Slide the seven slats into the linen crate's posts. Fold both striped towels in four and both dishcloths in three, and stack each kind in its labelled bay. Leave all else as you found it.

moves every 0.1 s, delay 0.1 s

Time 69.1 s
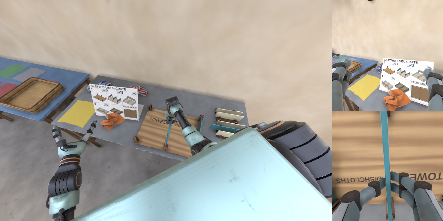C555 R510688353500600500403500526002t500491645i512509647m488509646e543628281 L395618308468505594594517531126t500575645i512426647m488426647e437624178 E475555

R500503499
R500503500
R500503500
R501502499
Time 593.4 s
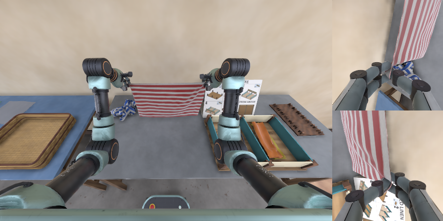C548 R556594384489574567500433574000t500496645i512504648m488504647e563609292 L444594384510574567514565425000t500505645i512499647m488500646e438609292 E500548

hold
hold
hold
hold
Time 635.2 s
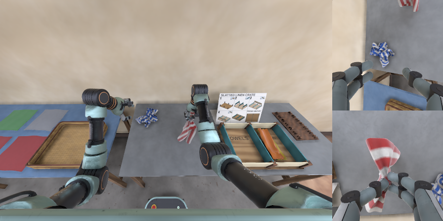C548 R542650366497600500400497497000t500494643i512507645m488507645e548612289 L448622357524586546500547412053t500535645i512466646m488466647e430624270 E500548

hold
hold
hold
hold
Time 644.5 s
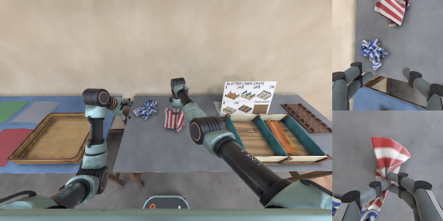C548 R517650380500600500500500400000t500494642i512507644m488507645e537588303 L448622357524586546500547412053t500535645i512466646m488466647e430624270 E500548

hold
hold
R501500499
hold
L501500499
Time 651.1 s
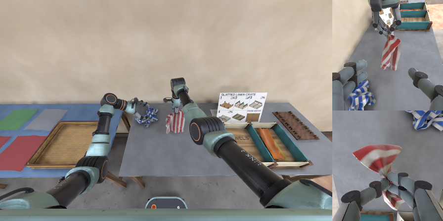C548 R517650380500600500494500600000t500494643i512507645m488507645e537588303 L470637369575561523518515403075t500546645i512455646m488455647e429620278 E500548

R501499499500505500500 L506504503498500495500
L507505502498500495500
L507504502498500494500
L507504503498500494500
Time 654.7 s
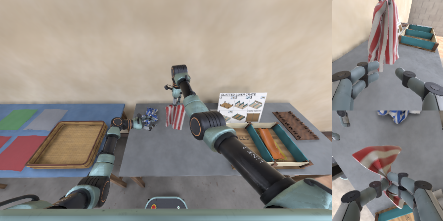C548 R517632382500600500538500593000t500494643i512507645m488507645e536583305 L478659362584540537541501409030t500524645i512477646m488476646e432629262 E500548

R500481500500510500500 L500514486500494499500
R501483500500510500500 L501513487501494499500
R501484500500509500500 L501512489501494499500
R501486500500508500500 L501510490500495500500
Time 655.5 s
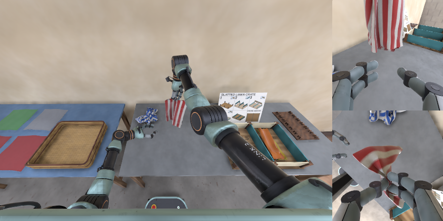C548 R517621383500600500558500582000t500494643i512507645m488507645e536578307 L478667355578538549553500415034t500526646i512475646m488475646e434633247 E500548

hold
hold
L500499499
B505498500
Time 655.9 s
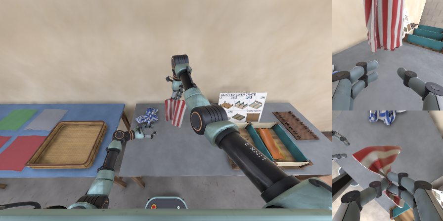C548 R517621383500600500557501582000t500494643i512507645m488507645e536577307 L478668354578538549553500415034t500526646i512475646m488475646e434633247 E500548

B515494500
B527489500
R503502504500500500500 L502501503500500500500 B538485501
B547482501
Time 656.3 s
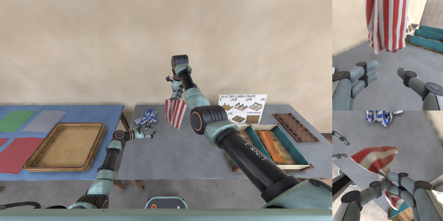C548 R517620384500600500557500582000t500494643i512507645m488507645e536577307 L479667355578538549553500415034t500526646i512475646m488475646e434633247 E500548

B552480500
B556478500
B555479501
B551480501
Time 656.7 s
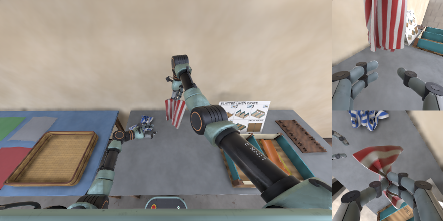C548 R517621383500600500557500582000t500494643i512507645m488507645e535577304 L478668354578538549553500415034t500526646i512475646m488475646e433633244 E500548

B547481500
B539484500
B530488500
B519493500
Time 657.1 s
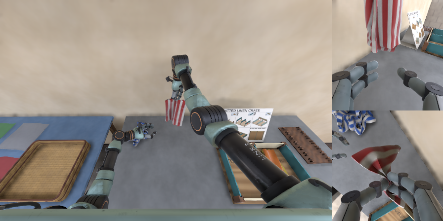C548 R517621383500600500557500582000t500494643i512507645m488507645e535578305 L478668354578538549553500415034t500526646i512475646m488475646e433633244 E500548

hold
hold
hold
hold
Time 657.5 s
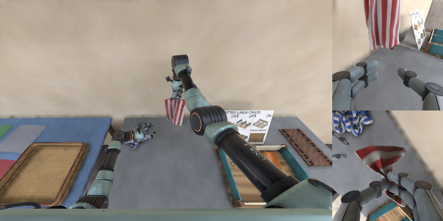C548 R517621383500600500557500582000t500494643i512507645m488507645e536578307 L478667354578538549553500415034t500526646i512475646m488475646e434633246 E500548

hold
hold
hold
L500499498
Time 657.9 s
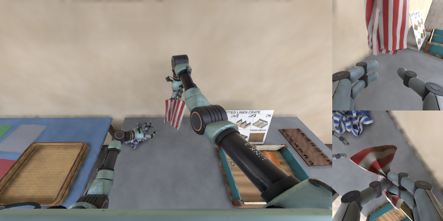C548 R517621383500600500557500582000t500494643i512507645m488507645e536577307 L478668354578538549553500415034t500526646i512475646m488475646e434633247 E500548

hold
hold
hold
hold
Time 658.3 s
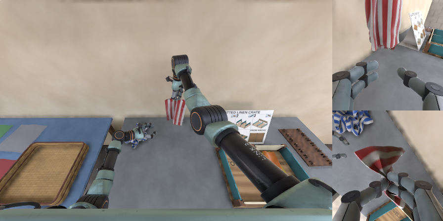C548 R517621383500600500557500582000t500494643i512507645m488507645e536578307 L478668354578538549553500415034t500526646i512475646m488475646e434633247 E500548

hold
hold
hold
hold
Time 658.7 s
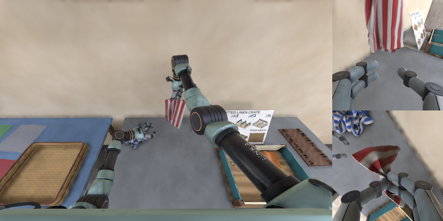C548 R517621383500600500557500582000t500494643i512507645m488507645e536577307 L478668354578538549553500415034t500526646i512475646m488475646e434633247 E500548

hold
hold
hold
hold
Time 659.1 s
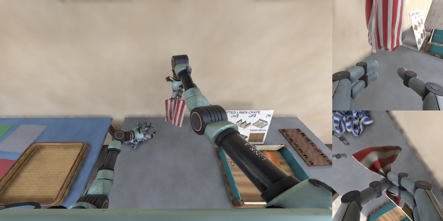C548 R517621383500600500557500582000t500494643i512507645m488507645e536577307 L478668354578538549553500415034t500526646i512475646m488475646e434633247 E500548

hold
hold
hold
hold
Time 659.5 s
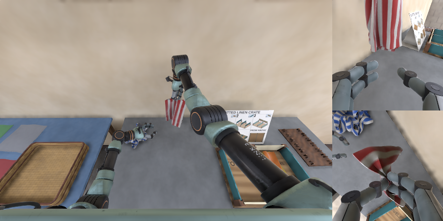C548 R517621383500600500557500582000t500494643i512507645m488507645e536577307 L478668354578538549553500415034t500526646i512475646m488475646e434633247 E500548

hold
hold
hold
hold
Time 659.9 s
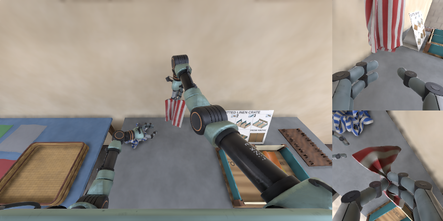C548 R517621383500600500557500582000t500494643i512507645m488507645e536577307 L478668354578538549553500415034t500526646i512475646m488475646e434633247 E500548

hold
hold
hold
hold
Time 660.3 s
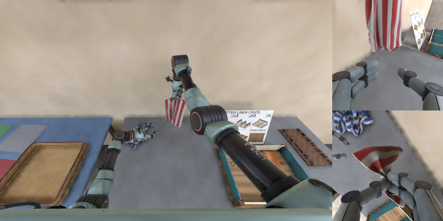C548 R517621383500600500557500582000t500494643i512507645m488507645e536577307 L478668354578538549553500415034t500526646i512475646m488475646e434633247 E500548

hold
hold
hold
hold
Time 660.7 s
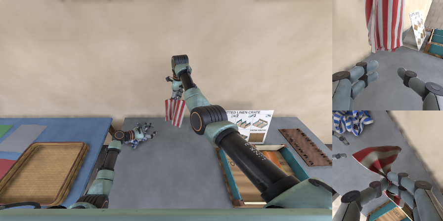C548 R517621383500600500557500582000t500494643i512507645m488507645e536577307 L478668354578538549553500415034t500526646i512475646m488475646e434633247 E500548

hold
hold
hold
hold
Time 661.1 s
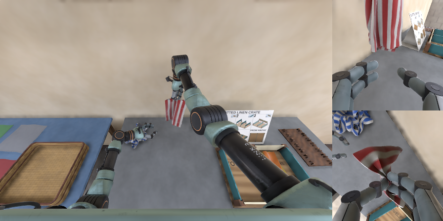C548 R517621383500600500557500582000t500494643i512507645m488507645e536577307 L478668354578538549553500415034t500526646i512475646m488475646e434633247 E500548

hold
hold
hold
hold
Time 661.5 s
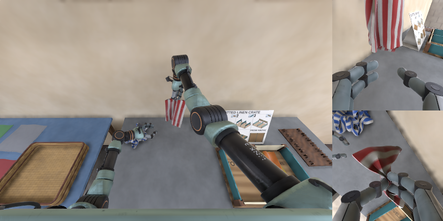C548 R517621383500600500557500582000t500494643i512507645m488507645e536577307 L478668354578538549553500415034t500526646i512475646m488475646e434633247 E500548

hold
hold
hold
hold
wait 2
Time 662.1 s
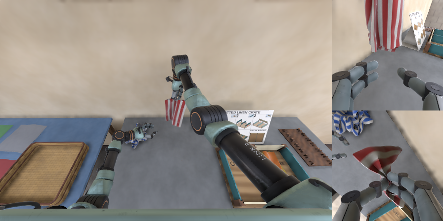C548 R517621383500600500557500582000t500494643i512507645m488507645e536577307 L478668354578538549553500415034t500526646i512475646m488475646e434633247 E500548

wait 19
L503499503
L507499509499500501500
L512499516499500503500
L515500521498499503500
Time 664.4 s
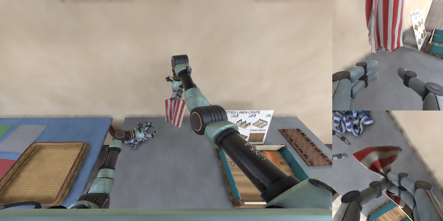C548 R517621383500600500557500582000t500494643i512507645m488507645e536578307 L480668356578538549553500415034t500526646i512475646m488475646e435632249 E500548

L516500523498499503500
L516500524498499503500
L516499524498500504500
L516500523498500504500
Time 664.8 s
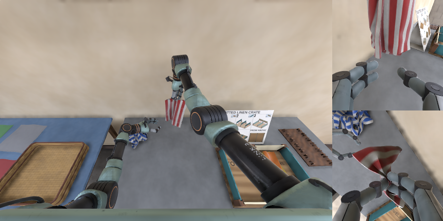C548 R517621383500600500557500582000t500494643i512507645m488507645e536578307 L486668366576543549554500416034t500526646i512475646m488475646e441630259 E500548

L516500523498499504500
L516500522498499503500
L512500517499499503500
L508499511499500502500
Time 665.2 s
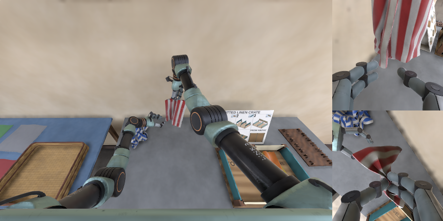C548 R517621383500600500557500582000t500494643i512507645m488507645e536578307 L493669376574548547554500416034t500526646i512475646m488475646e447625270 E500548

L504499505
hold
hold
hold
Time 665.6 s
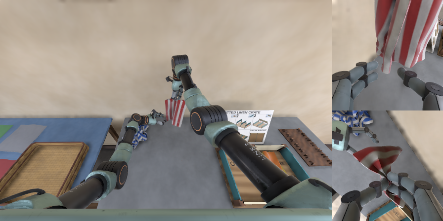C548 R517621383500600500557500582000t500494643i512507645m488507645e536578307 L495669380573550547554500416034t500526646i512475646m488475646e448623274 E500548

hold
hold
hold
L502501500
L505503502
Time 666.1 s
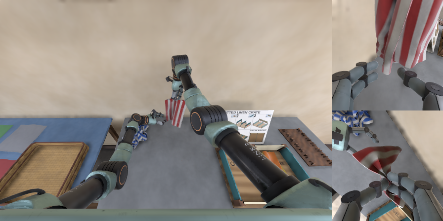C548 R517621383500600500557500582000t500494643i512507645m488507645e536578307 L495669380573550547554500416034t500526646i512475646m488475646e448623274 E500548

L509505505500499500500
L512507507
L513507507
L512507506
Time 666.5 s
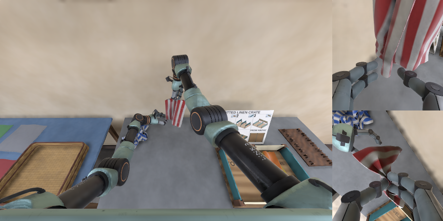C548 R517621383500600500557500582000t500494643i512507645m488507645e536578307 L498671382573550547555500416034t500526646i512475646m488475646e450621278 E500548

L509506505
L506504503
L503501501
hold
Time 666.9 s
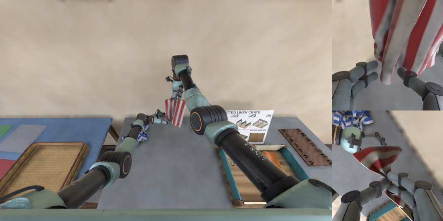C548 R517621383500600500557500582000t500494643i512507645m488507645e536578307 L502674384573550547555500416034t500526646i512475646m488475646e451617283 E500548

L500499499
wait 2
Lt500495500i500504500m500504500
hold
Lt500495500i500504500m500505500
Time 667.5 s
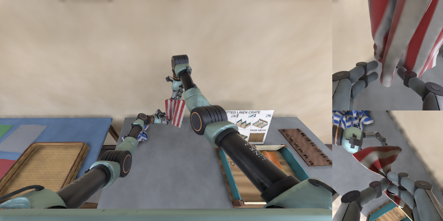C548 R517621383500600500557500582000t500494643i512507645m488507645e536578307 L503674385572550547555500416033t500525646i512475646m488476646e452616283 E500548

Lt500495500i500504500m500505500
Lt500495500i500504500m500504500
Lt500495500i500504500m500505500
Lt500495500i500504500m500505500
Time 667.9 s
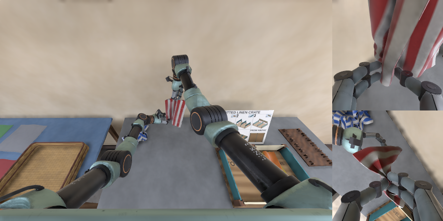C548 R517621383500600500557500582000t500494643i512507645m488507645e536578307 L503674385572550547555500416021t500519646i512481646m488482646e452616283 E500548

Lt500495500i500504500
Lt500495500i500504500m500505500
Lt500495500i500504500m500505500
Lt500495500i500504500m500505500
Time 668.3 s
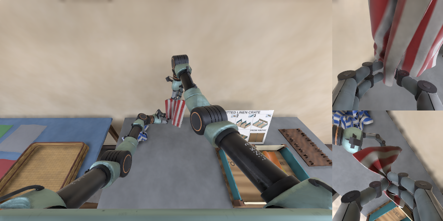C548 R517621383500600500557500582000t500494643i512507645m488507645e536578307 L503674385572550547555500416010t500513646i512485646m488487646e452616283 E500548

Lt500495500i500504500m500505500
Lt500495500i500504500m500505500
Lt500495500i500504500m500505500
Lt500494499i500505500m500506499
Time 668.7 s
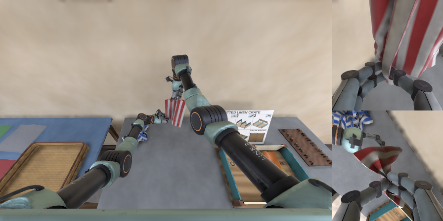C548 R517621383500600500557500582000t500494643i512507645m488507645e536578307 L503674385572550547555500416001t500508646i512489647m488491647e452616283 E500548

Lt500498499i500506500m500507499
Li500507499m500508498
Li500508498m500503498
Li500508498
Li500508499
Lt500490496i500507497m500508497
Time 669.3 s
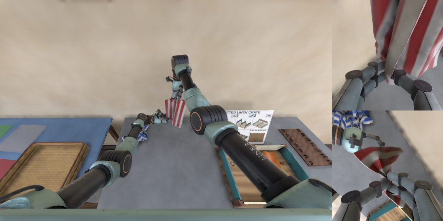C548 R517621383500600500557500582000t500494643i512507645m488507645e536578307 L503674385572550547555500416000t500510647i512493648m488492647e452616283 E500548

Lt500479489i500515492m500517493
Lt500469481i500523486m500524487
Lt500467479i500526485m500526486
hold
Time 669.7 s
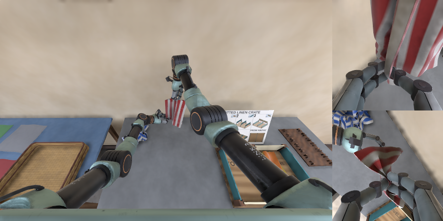C548 R517621383500600500557500582000t500494643i512507645m488507645e536578307 L503674385572550547555500416000t500509647i512492648m488495647e452616283 E500548

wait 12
R500499498500499500500 L500499496
R500499499500498500500 L499499494499501499500
R500499499500496500500 L498499490498501498500
R500499499500495500500 L497498487497502498500
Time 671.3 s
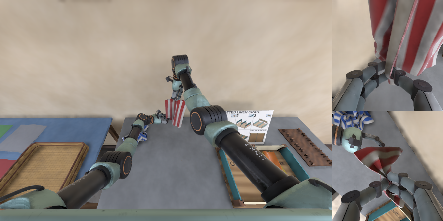C548 R517621383500600500556500583000t500494643i512507645m488507645e536577307 L502674384573550547554499416000t500509647i512492648m488495647e452617282 E500548

R499499498500494500500 L496499483496502497500
R499499498500492500500 L496497482495503496500
R499499499501492500500 L496497480494503496500
R499499499501492500500 L496496481495503496500
